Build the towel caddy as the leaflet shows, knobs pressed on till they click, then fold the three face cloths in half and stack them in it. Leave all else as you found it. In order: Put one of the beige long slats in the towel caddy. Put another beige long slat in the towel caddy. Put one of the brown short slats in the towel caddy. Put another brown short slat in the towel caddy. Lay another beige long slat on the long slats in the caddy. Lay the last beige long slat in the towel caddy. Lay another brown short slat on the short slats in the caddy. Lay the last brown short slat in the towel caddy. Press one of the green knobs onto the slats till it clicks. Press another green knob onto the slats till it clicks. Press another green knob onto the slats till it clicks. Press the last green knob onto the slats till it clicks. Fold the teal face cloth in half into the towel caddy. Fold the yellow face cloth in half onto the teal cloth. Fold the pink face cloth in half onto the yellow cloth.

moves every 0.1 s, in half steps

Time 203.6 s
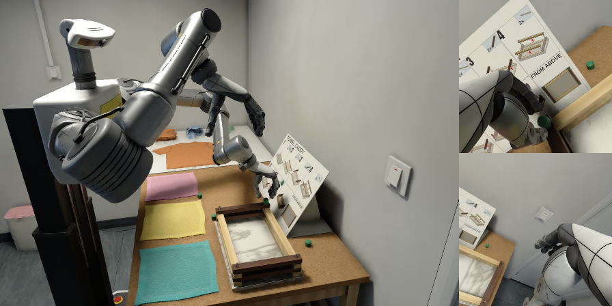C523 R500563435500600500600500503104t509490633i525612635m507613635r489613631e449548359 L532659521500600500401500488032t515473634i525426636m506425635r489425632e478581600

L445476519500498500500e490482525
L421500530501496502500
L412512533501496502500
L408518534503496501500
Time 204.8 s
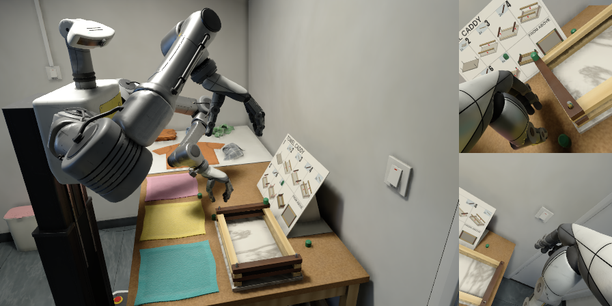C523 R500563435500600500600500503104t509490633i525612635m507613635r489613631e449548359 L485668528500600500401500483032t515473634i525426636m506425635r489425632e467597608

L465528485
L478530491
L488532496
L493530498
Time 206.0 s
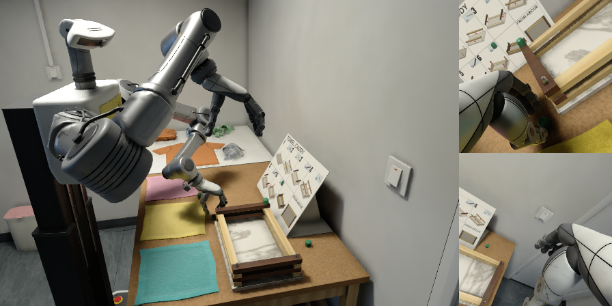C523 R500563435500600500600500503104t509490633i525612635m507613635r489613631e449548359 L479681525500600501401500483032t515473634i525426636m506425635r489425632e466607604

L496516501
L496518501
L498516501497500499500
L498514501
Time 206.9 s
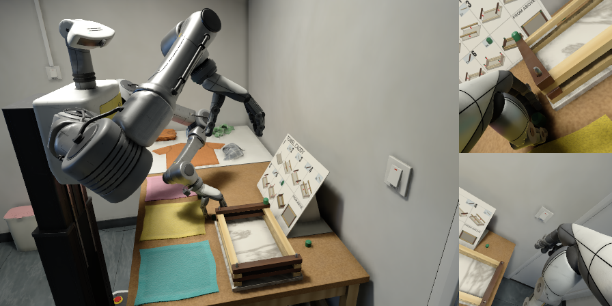C523 R500563435500600500600500503104t509490633i525612635m507613635r489613631e449548359 L479686525500600500401500483032t515473634i525426636m506425635r489425632e464610604

Lt501494500i500506500m500505500r500506500
Lt501494500i500506500
L498500501t501495500i500506500m500505500r500506500
Lm500505500
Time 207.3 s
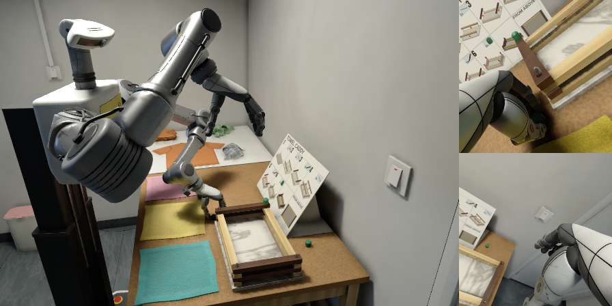C523 R500563435500600500600500503104t509490633i525612635m507613635r489613631e449548359 L479686525500600500401500483018t516466634i525433636m506431635r489433632e464610604

Lt501490497i499506498m500503499
Lt502479492i498512495m500505497r500504500
Lt503474490i498513495m500506497
Lt501482494i499511497m500506498
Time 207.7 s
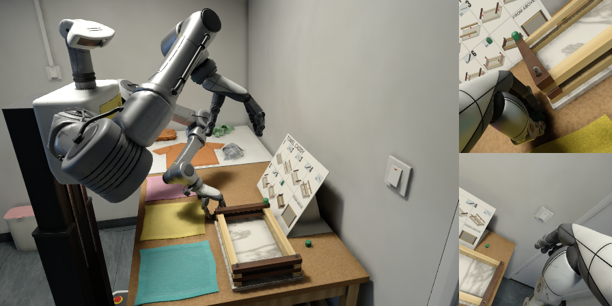C523 R500563435500600500600500503104t509490633i525612635m507613635r489613631e450548359 L479687525500600500401500483014t516463633i524434635m506432635r489437632e464610604

Lt501484495
Lt501485495i499511496
Lt500486495i498510496
Lt500488496i498508497m500505498
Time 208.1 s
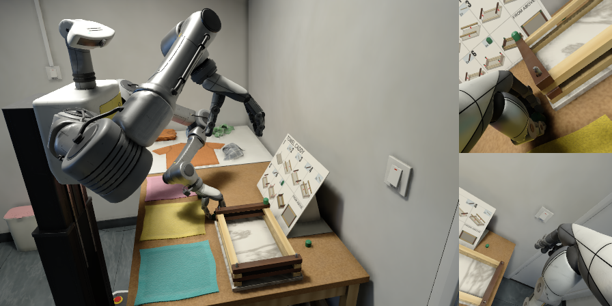C523 R500563435500600500600500503104t509490633i525612635m507613635r489613631e450548359 L479687525500600500401500483014t516463634i525435635m506432635r489437632e464610604

L498494501t500489497i499507498
L498488501t500489497
L499478503t500489497e508486499
L499470503t500489497m500504499e511480500
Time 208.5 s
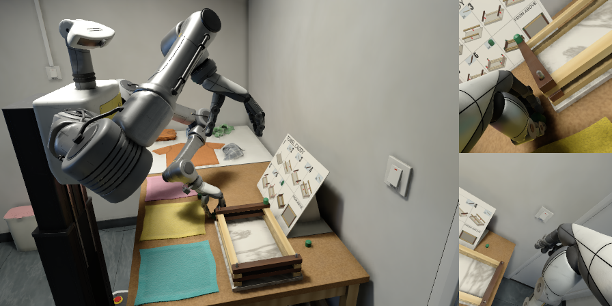C523 R500563435500600500600500503104t509490633i525612635m507613635r489613631e450548359 L479684525500600500401500483014t516464634i525435635m506432635r489437632e464609605

L498460501t500489497i499506498e511476502
L498452501t500490497e510476503
L496442501t500490497i499505498e512470504
L496434501t500491497m500503498e515464505
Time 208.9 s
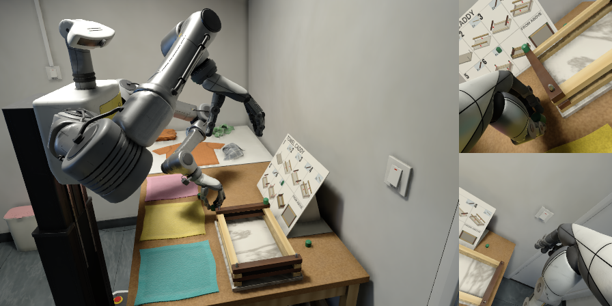C523 R500563435500600500600500503104t509490633i525612635m507613635r489613631e450548359 L479673525500600499401500483015t516464634i525435635m506432635r489437632e466604606

L501428497t500491497
L504426492t500489496i498506498m500504498
L508440480502504499500t501484495i498509497m500506498
L515464465503508497500t500486496i499508498m500505499e531476468
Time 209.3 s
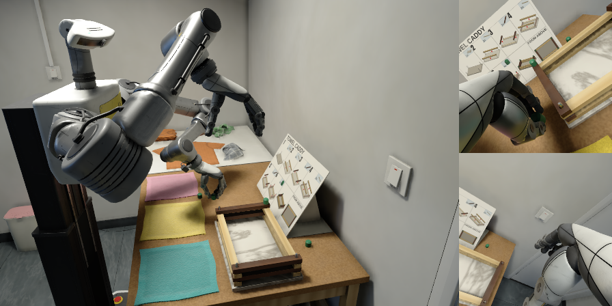C523 R500563435500600500600500503104t509490633i525612635m507613635r489613631e450548359 L480660522501600500401500485014t516464633i525435635m506432635r489437632e470597605

L521486457503510497500t500484495i499509497m500506498
L521494459501508497500t500485495
L518502466500506500500t500486496r500501500
L511508477500506500500t500487496
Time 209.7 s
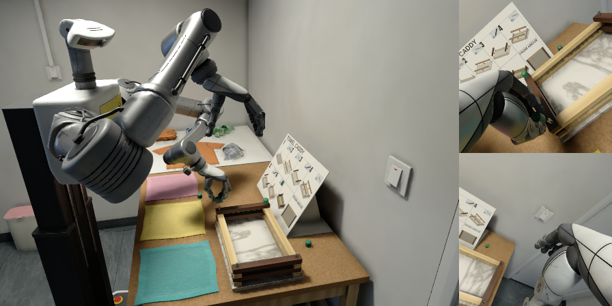C523 R500563435500600500600500503104t509490633i525612635m507613635r489613631e450548359 L485660514501600501400501490014t516464634i525435635m507432635r489438632e475596597

L505512485t500487496i499508498
L501512496499502498500t500487496m500505498
L497510499t500488496i499507498
Lt500489497
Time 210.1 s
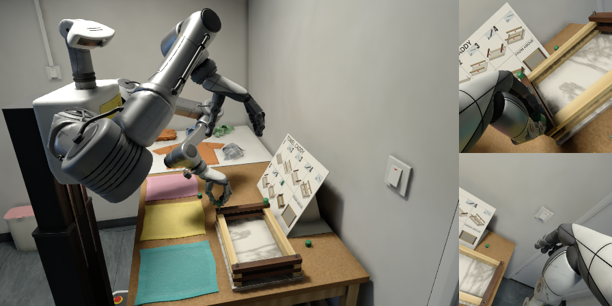C523 R500563435500600500600500503104t509490633i525612635m507613635r489613631e449548359 L485662513502600501400502492014t516464634i526435635m507432635r489438632e475597595

Lt500490497i498506498
L499498503t500490497
Lt500491497i499505498m500504499
Lt500491497
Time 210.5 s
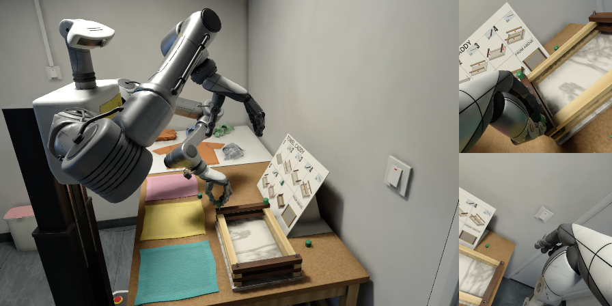C523 R500563435500600500600500503104t509490633i525612635m507613635r489613631e449548359 L485662513502600501400502492015t516464634i525435635m507432635r489438632e475597595

L498500501501500502500t500491497
Lt500489497
L501500502503500501500t500488496i499506498
L499502503t500487496i499507498m499505498
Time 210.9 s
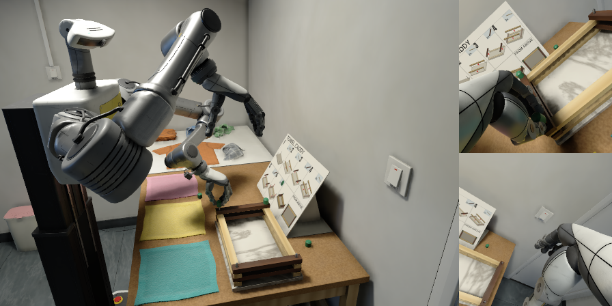C523 R500563435500600500600500503104t509490633i525612635m507613635r489613631e449548359 L486662513501600502400501492014t516464634i525435635m507432635r489438632e475597595

L498506501501500502500t500487496
L498508501t500488497
L499508503t500488497m500505498e502496499
L497506503t500488497
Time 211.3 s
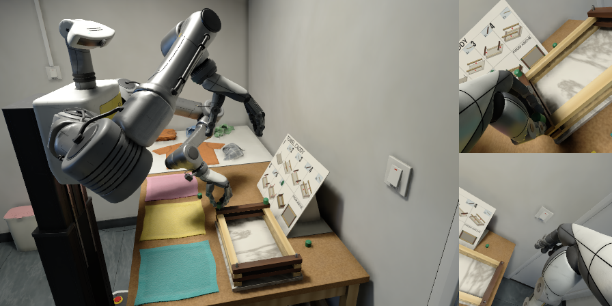C523 R500563435500600500600500503104t509490633i525612635m507613635r489613631e449548359 L485664512500600502400500492014t516464634i525435635m506432635r489438632e475597595

L499506503t500489496
L498504501t500490497i499506498
Lt500491497i499505498m500504498
Lt500491498
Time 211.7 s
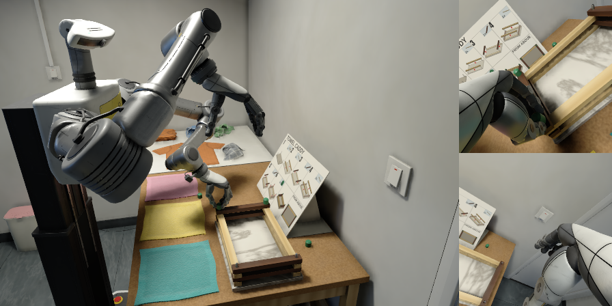C523 R500563435500600500600500503104t509490633i525612635m507613635r489613631e449548359 L485665512500600502400500492014t516464634i525435635m506433635r489438632e475598595

Lt500490497
Lt500488497i499506499
Lt501478492i498511497m500507498
Lt503467485i497518493m500510496
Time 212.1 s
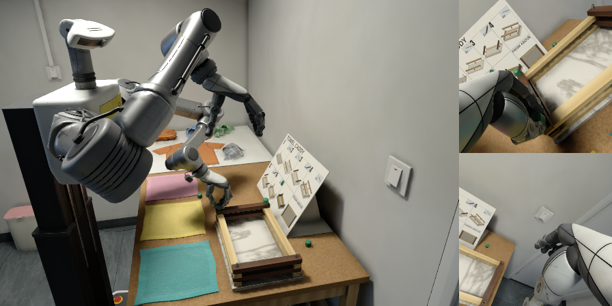C523 R500563435500600500600500503104t509490633i525612635m507613635r489613631e449548359 L485665512500600502400500492013t516463634i525435635m506432635r489438632e475598595

Lt503467485i497519492m500511495
L499500503t503468486i497520492m500513495r500501500
Lt502468486
Lt502468485i496519492
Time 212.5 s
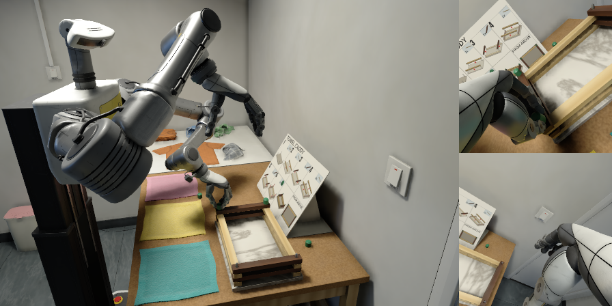C523 R500563435500600500600500503104t509490633i525612635m507613635r489613631e449548359 L485665513500600502400500492012t516462634i526437635m507432635r489439632e475598595

Lt503468485i496518492
Lt503468485
L499504503t503468485
L499508503t503468485
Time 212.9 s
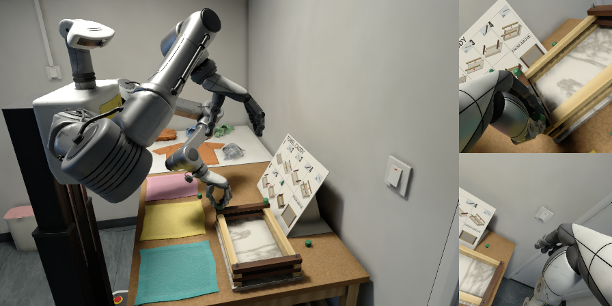C523 R500563435500600500600500503104t509490633i525612635m507613635r489613631e449548359 L485666513500600502400500492012t516462633i526437635m507432635r489439632e475598595

L498510501t503466484i496519492m499513494
L498510501t504461480i495522490m499515493
L499512503t505458477i495524489m499516493
L499514503t505456475i496526487m500516493
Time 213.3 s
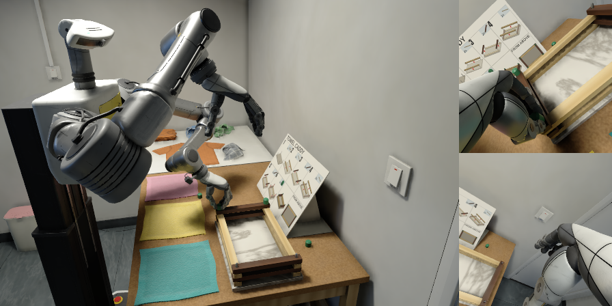C523 R499563435500600500600500503104t509490633i525612635m507613635r489613631e450548359 L485667512500600502400501492011t517462633i522436635m505433634r489439632e475599594

L498516505t505456475
L498518505t505457475
Lt506456474m500514494
L499516503t506456474
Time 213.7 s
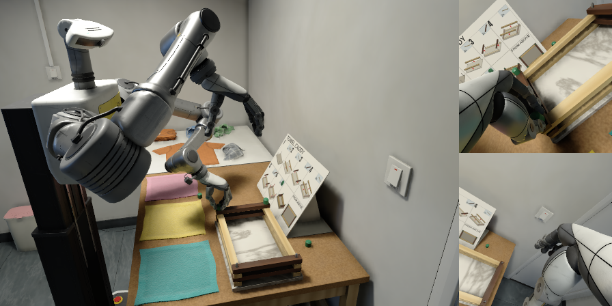C523 R499563435500600500600500503104t509490633i525612635m507613635r489613631e450548359 L485667512501600502400501492010t517461633i526438634m506433634r489439632e475599595

Lt506456474
Lt506456474
L499512504t506456474
L499508504t506456474
L499504504t506456474
L499500504t506456474
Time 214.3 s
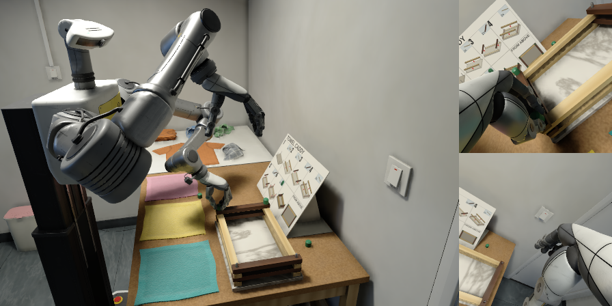C523 R500563435500600500600500503104t509490633i525612635m507613635r489613631e450548359 L485667512500600502400501492010t517461633i526438635m506433634r489439632e475599595

L499498504t506456474
L501494504t506456474m500515494
L501492504t506456474
Lt506456474
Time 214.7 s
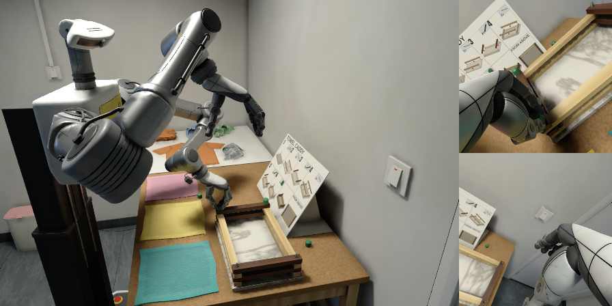C523 R500563435500600500600500503104t509490633i525612635m507613635r489613631e450548359 L485667512500600503400500492010t517461633i526437635m506432635r489439632e475599595

Lt506456474
Lt506456474
Lt506456474
Lt503476490i497513495m500508497
L501496504t500501500i500501500m500501500
L501498504i500499500m500499500r500499500
hold
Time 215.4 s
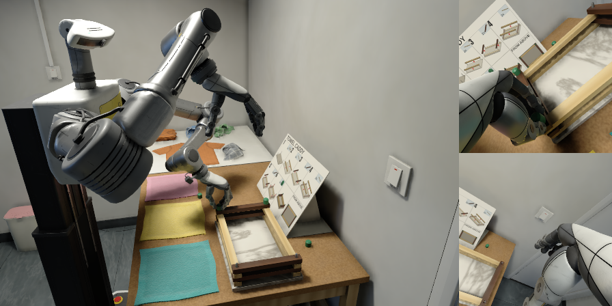C523 R500563435500600500600500503104t509490633i525612635m507613635r489613631e450548359 L485667512500600503400500492015t516465634i526436635m506432635r489439632e475599595

Lt500499499i500499499m500498500r500498500
Lm500498500r500498500
Lt500503499i500495500m500495500r500494500
Lt499508500i500490500m500492500r500489500
Lt498510500i499491500r500489500
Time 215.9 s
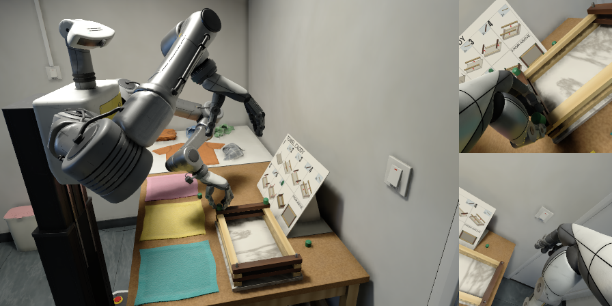C523 R500563435500600500600500503104t509490633i525612635m507613635r489613631e450548359 L486667513500600503400500492024t516468633i526430635m506426635r489432632e475599595

L496498501t499506501i499495500m501497500
Lt500502501i499499501m501501500
Lt500499501
Lm500502500
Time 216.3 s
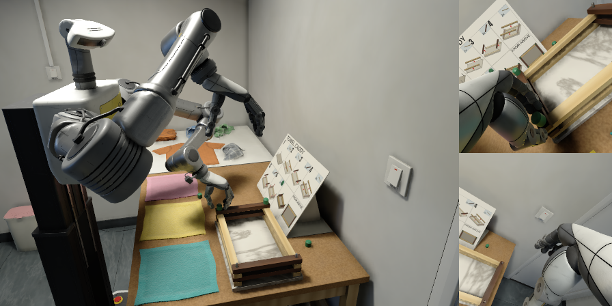C523 R500563435500600500600500503104t509490633i525612635m507613635r489613631e449548359 L485666513500600502400500492033t514474634i525425636m507424635r489425632e475599595

hold
hold
L498486501e506486500
L499472503e508478504
L498460511500502500500e505470513
